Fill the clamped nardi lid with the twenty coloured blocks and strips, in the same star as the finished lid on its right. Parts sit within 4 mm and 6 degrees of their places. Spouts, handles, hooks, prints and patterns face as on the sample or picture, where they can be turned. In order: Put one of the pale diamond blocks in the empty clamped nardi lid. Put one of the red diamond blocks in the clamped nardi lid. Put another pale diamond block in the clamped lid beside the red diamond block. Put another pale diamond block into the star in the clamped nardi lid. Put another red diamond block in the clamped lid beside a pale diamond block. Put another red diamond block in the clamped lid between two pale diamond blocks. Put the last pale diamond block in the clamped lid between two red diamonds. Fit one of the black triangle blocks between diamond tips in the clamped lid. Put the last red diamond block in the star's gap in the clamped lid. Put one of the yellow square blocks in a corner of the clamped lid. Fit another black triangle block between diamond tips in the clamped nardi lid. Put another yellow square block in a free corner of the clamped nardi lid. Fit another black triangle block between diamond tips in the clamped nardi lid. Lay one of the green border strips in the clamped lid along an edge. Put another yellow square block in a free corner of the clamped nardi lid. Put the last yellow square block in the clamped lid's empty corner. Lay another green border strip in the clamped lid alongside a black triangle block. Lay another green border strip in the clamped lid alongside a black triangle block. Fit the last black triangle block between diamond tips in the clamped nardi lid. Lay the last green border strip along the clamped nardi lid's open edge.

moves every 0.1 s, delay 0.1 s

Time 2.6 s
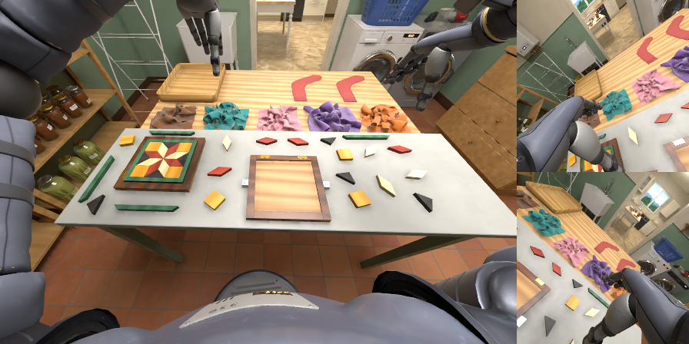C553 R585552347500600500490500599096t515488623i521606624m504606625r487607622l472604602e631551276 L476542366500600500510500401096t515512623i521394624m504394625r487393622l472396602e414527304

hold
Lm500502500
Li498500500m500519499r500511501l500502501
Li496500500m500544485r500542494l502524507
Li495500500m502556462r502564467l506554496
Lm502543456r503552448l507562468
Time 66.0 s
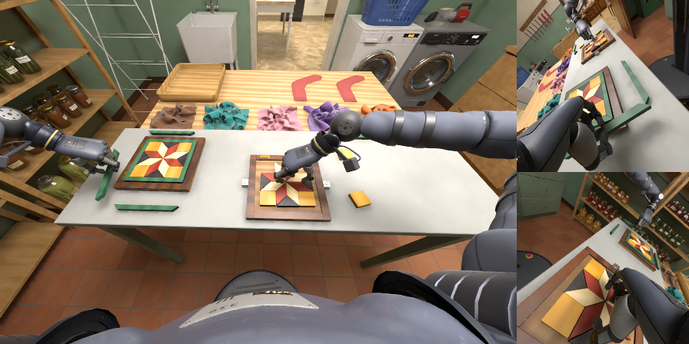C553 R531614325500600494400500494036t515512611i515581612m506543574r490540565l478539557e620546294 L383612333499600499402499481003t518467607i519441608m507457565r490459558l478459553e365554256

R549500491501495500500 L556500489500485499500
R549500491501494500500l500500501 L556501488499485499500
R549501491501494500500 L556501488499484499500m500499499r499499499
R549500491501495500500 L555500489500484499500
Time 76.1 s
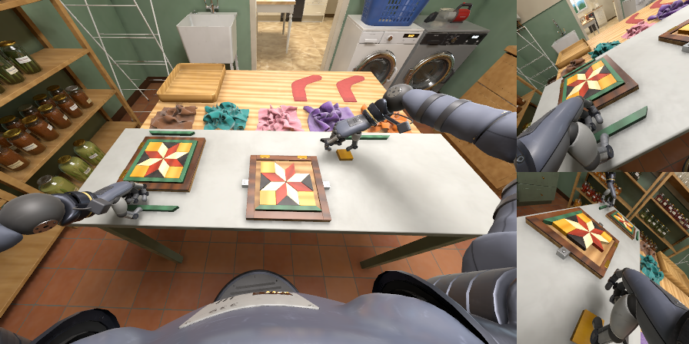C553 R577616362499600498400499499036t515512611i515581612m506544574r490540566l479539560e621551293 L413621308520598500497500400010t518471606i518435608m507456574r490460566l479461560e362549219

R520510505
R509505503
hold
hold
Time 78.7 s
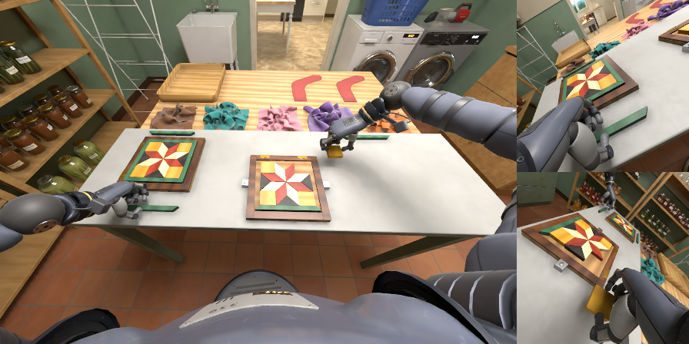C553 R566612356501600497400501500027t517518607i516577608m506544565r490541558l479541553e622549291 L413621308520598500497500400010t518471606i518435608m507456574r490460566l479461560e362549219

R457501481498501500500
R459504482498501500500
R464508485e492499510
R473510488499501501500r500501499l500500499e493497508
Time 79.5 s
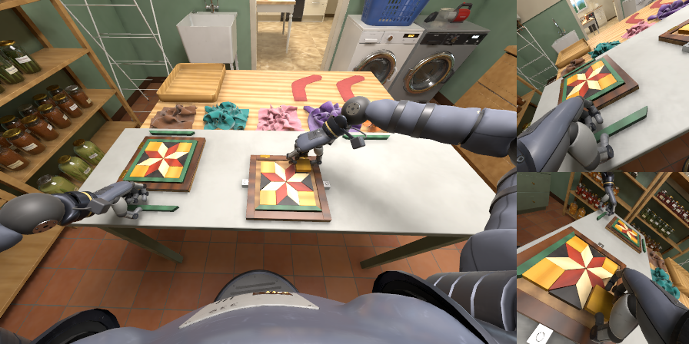C553 R539615344500600492400500503028t517518607i516577608m506545563r490543556l478542551e618547297 L414620308520598500497500400010t518471606i518435608m507456574r490460566l479461560e362549218

hold
R502503501500499501500 L500504500500501500500
R504505502501499501500 L500507500
R503506501501499501500 L500508501
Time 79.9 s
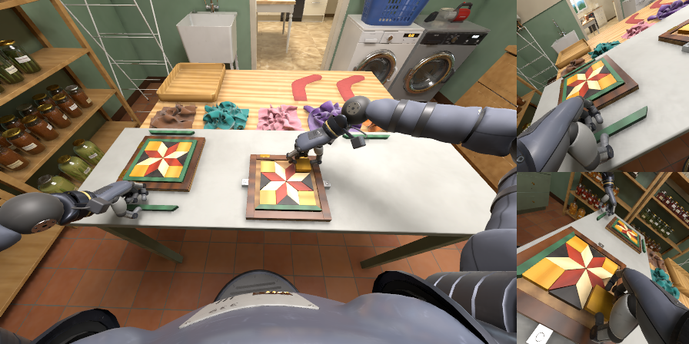C553 R540615345499600493400499503028t517518607i516577608m506545563r490543555l478542551e618547297 L414620308520598500497500400010t518471606i518435608m507456574r490460566l479461560e362549219

R501507500 L501507500t500496500i500505500
R499506499 L500505500t499495500
R498504498 L500503500t500496500i501506499
R498503498 Lt500498500i501506499
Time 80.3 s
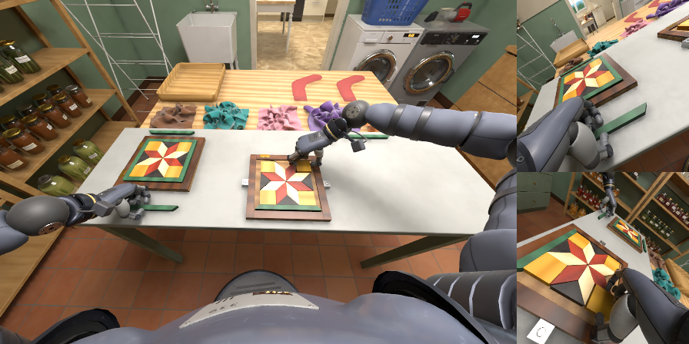C553 R540618345498600494400498502028t517518607i516577608m506545563r490543555l478542551e618549297 L414623308520598500496500400006t518468606i518438608m507456574r490460566l479461560e362550220

R498502498t500505499i501494498 Li500503500
R499502499t500502500i500498500 Lt500501499i500502499l500500499
Rt500499500i500501500 Lt501498498i501503498m500500498r500499498l500500498
Rt499498500i499503500 L500497500t501496497i501505496m500500497r500500497l501500497
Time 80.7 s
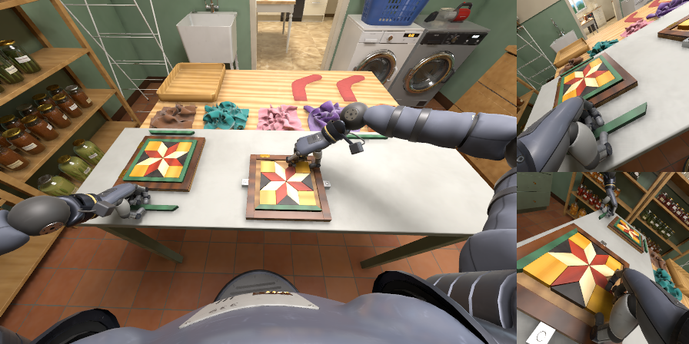C553 R539619344498600494400498502028t517518607i516577608m506545563r490543555l478542551e618549297 L414624308520598500496500400004t517467606i518441608m507456574r490460566l479461560e362550220

R500498500 L500492500t501496498i501503498m500500497
R504489502500502500500t500498500i500502500m500500501r500500501 L503487500500501500500t500494498i501506498m500500497r500500497l501500497
R509481505500505500500t501505500i501496500m500498511r500498511l501497509 L508484501500503500500i501507497m500500497r500500497
R515485508500509500500t502512500i502488500 L517483503500506500500t500494497m500500497l500500498
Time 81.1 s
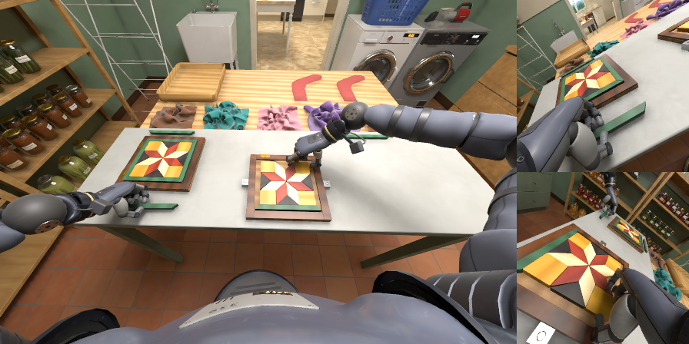C553 R540618344498600494400498503031t516516607i516579608m506545563r490543556l478542551e619549296 L414621308520598499496500400004t518467606i519441608m507456570r490460563l479461557e362550219

R521494511500512500500m500499509 L527483504500509500500m500500497r500500497l500500498
R527500516501516499500t500505500i500497500 L538483506500512499500
R531501518501518499500t500499499i500500499m500501500r500500499l500501500e510497486 L545484508500515499500m500500497r500499497l500499498
R532500519501519500500t499494500i500496500m500501500r500499500e509496487 L550490509500517499500
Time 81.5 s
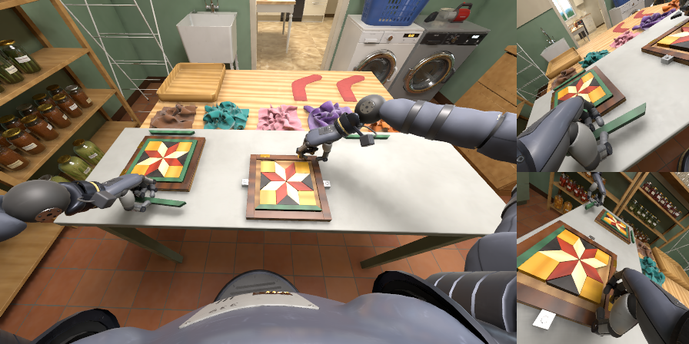C553 R550614350498600495403499524015t517527607i517570608m506543574r490541566l479539560e624548289 L427613310520598497481500402004t518467607i518441608m507456566r490460559l479461554e361552229

R532499519501519500500t500500499 L553496508500518499500m500500497r500499498l500499498
R532501518500519499500t500503500m500500501r500500501 L554499509500518499500e508512556
R532501518500519499500 L554500509500518499500
R533500519501519499500t500504500 L553500509499518499500m500499499r499499499l500499499
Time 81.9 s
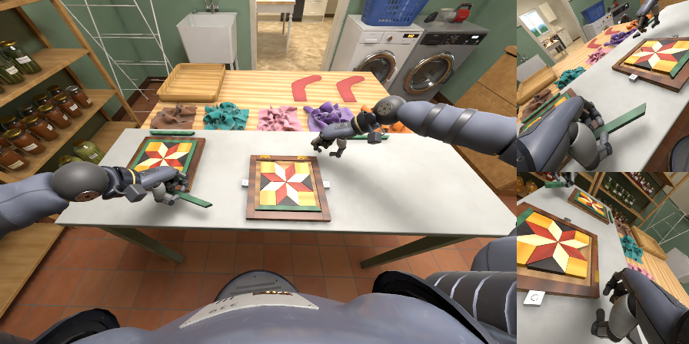C553 R564615358497600496413499550014t517526607i517565608m506544574r490540566l479539559e627548284 L450612314519598491455501410004t518467607i518441608m507456563r490459557l479460552e365558253

R532499519501519499500t500500499i500497499m500500499r500500499 L554500508499518499500
R532499518501518499500t500501500i500499500m499500500 L554499508500518499500
R532500518501518499500t500500499i500498499 L553500508500517499500r500498499e532506553
R532500519501519499500t501501500i500501500m500500501 L553500509500517499500
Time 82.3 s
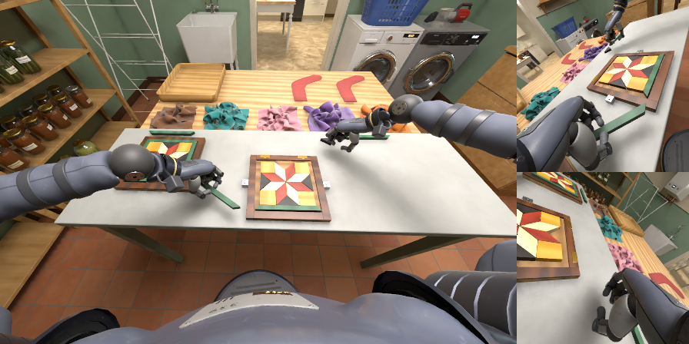C553 R576614365497600498428499569011t517528606i518563608m506544574r490540566l479540559e629548282 L470612316517597486436500423004t518467607i518441608m507455563r490459556l478459551e373562271

R532500519501519499500t500501500e500495499 L554499509500518499500
R532500518500519499500r500500501 L554500508500518499500
R532499519500519499500 L554500508500518499500
R532500519500519499500 L554499508499517499500
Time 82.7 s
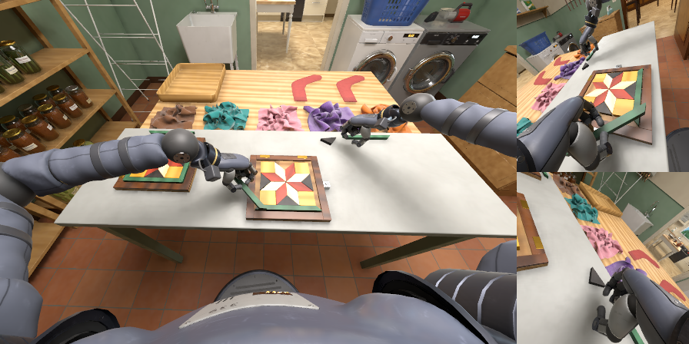C553 R590615373497600499450499587010t517529606i518564608m506544575r490540566l479540559e629546281 L493612320514597481418500443004t518467607i518441608m507455563r490457556l478459551e389564291

R531500519501519499500 L554499509499517499500
R531502518501519499500 L553500509500518500500
R531503518500518499500 L553500508500518500500e558501524
R529508517500517499500 L554500508500517499500
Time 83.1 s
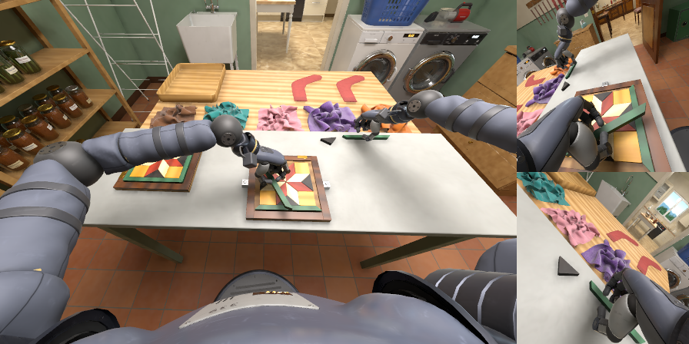C553 R605615382498600500480499598010t517529606i518564608m506544575r490540566l479540559e627546284 L518612324507597476405500470004t518467607i518441608m507455563r490457556l478459551e418567308

R526512515500515499500 L553500508500517499500
R520513511500512499500e493501511 L549502507500516499500
R513510508500508499500e494500509 L544504507500514500500
R506505504501504499500e497500505 L533506505500511500500
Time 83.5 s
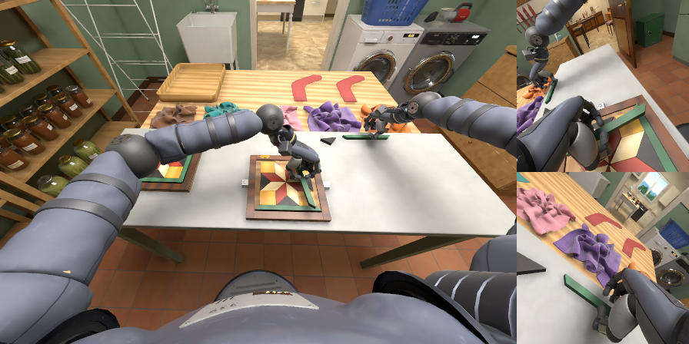C553 R614619387499600500498500600010t517529606i518564608m506544575r490540566l479540559e625547288 L538612326502596474400500492004t518467607i518441608m507455563r490457556l478459551e438568311

L522507503500507499500
L510505501500503499500
hold
L499500501501500500500
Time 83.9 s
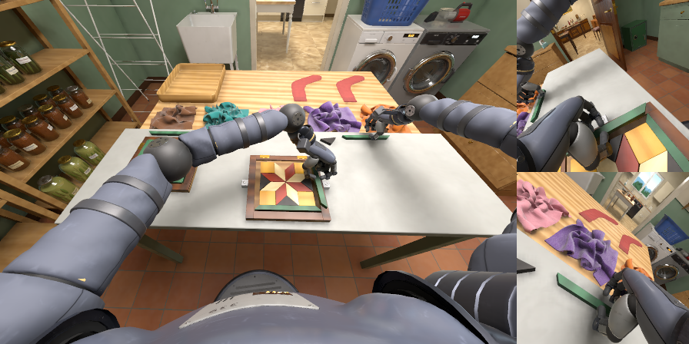C553 R616621389499600501502499600010t517529606i518564608m506544575r490540566l479540559e624547289 L548615328499596473400500504004t518467607i518441608m507455563r490457556l478459551e453570311

hold
L500501500
R500502499 L499507501502501501500
R499505499 L497513502503503502500
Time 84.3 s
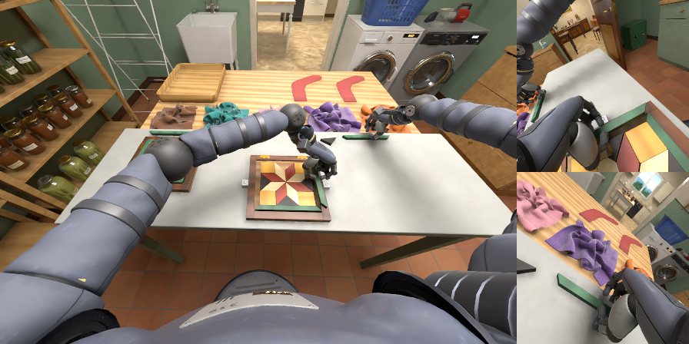C553 R616621389499600501502499600010t517529606i518564608m506544575r490540566l479540559e624547289 L548615328499597474400500504004t518467607i518441608m507455563r490457556l478459551e453570311

R499507499499500500500 L497511501502502502500
R500507500t500504500i500496500 L497506500
R500504500t500505500i500495500 L497504500
R499502500 L498504500t500495497i501505498
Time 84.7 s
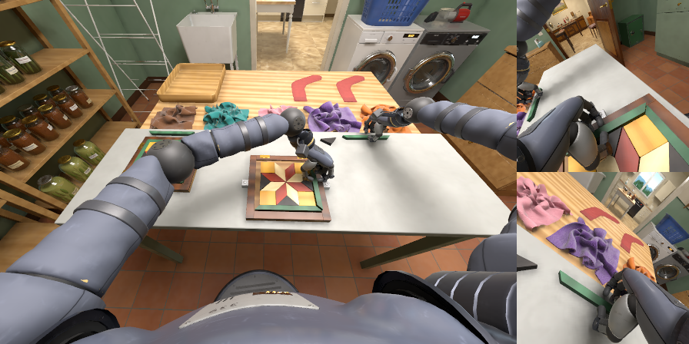C553 R616624388499600500502500600009t517530606i518564608m506544575r490540566l479540559e624548289 L547619329497597476400498506004t518467607i518441608m507455563r490457556l478459551e453571310

R499501500i500495500 L500503500t500498499i500502499
Ri500495500 Lt500501500i500499500
Rt500498499i500498499m500500499r500500499 Lt500503500i500498500
Rt501502498i501497498m500500497r500500498l500500499 Lt500504501i499496500
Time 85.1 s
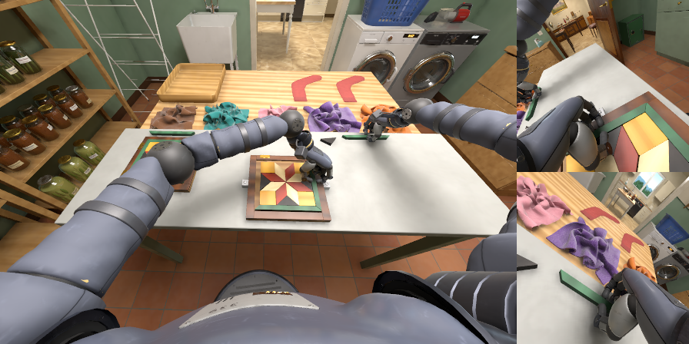C553 R616624389499600500502500600004t517533607i518559608m506544575r490540566l479540559e624548290 L547621329497597476400498506004t518467607i518441608m507455563r490457556l478459551e453572310

Rt501505497i501496497r500500497l500500497 Lt500503500i499495500m500501503r500502502l500501501
Rm500500497r500500497l501500497 Lm500501506r500501504l500501503
Rt501506497i501494497m500500497r500500497
Ri501493497m500500497r500500497l501501498 Lm500500506r500501503
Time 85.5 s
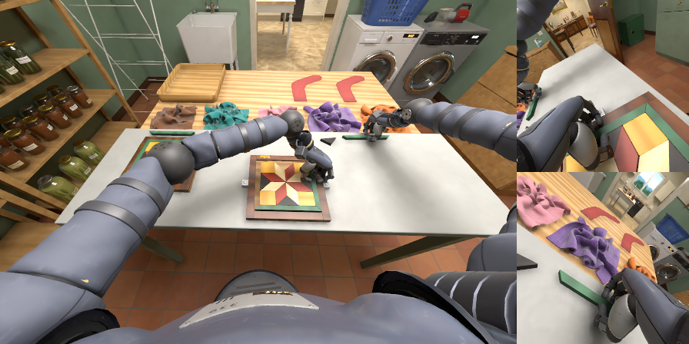C553 R616624388499600500502500600004t518533606i518559608m506544572r490540564l479540557e623548290 L547621329497597476400498506010t518471607i518436608m507456565r490458558l478459552e453572310

Rm500500497r500500497l500500498 Lm500500505r500501505l501501505
R500500500m500500497r500500497l500500498 L500499500m500500505
R500496500m500500497r500500497l500500498 L500496500r500501505
R500492499 L499492500t499504500i499496500r500500502l500500502
